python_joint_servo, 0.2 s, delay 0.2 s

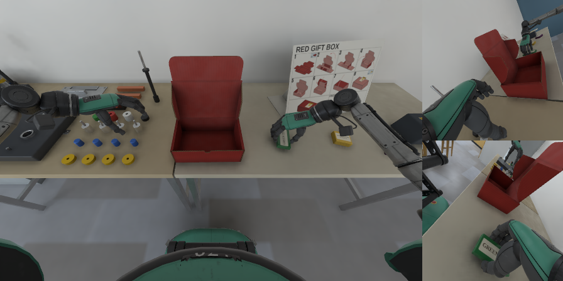R joints 33 53 -22 90 91 -81 -66, 485 -289 825, 0 1 -100, 19 98 1, 45, tips 15 13 125, 21 73 126, 3 73 125, -12 73 121, -27 69 109. L joints 10 62 4 109 104 -60 -38, 477 267 935, 12 -35 -93, -62 70 -34, 80, tips 15 1 125, 21 -94 125, 4 -94 125, -12 -94 122, -28 -96 107. Torso joints 233. Base. Head 0 45. Camera 140 0 1276, 60 0 -80, 0 -100 0
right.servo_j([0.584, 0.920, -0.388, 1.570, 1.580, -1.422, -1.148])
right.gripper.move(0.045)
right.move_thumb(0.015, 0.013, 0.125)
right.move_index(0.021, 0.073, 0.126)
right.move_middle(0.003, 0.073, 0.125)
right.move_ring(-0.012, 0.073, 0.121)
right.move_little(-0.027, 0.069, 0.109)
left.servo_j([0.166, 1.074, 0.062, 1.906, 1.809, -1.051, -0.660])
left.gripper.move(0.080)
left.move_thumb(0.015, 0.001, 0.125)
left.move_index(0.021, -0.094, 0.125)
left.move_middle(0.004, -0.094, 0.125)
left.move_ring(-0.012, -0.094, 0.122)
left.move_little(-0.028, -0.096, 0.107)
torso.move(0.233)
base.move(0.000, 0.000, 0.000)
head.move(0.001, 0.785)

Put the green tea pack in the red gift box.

right.servo_j([0.628, 0.957, -0.357, 1.714, 1.608, -1.482, -0.992])
right.gripper.move(0.030)
right.move_thumb(0.015, 0.026, 0.123)
right.move_index(0.021, 0.065, 0.125)
right.move_middle(0.004, 0.069, 0.124)
right.move_ring(-0.012, 0.071, 0.121)
left.servo_j([0.162, 1.074, 0.065, 1.907, 1.808, -1.050, -0.661])
left.move_index(0.021, -0.095, 0.125)
left.move_ring(-0.012, -0.095, 0.122)
left.move_little(-0.028, -0.095, 0.107)
